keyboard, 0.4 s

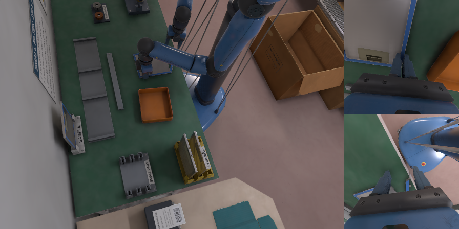R 128 1064 911, -10 99 0, 99 10 -1, 60. L -15 1065 702, 0 100 0, 26 0 -97, 10. Base. Camera 1082, 11 90 41, 99 -12 0

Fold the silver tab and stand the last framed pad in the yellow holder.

R> a6 r1 q2 j1 L> w1 x10
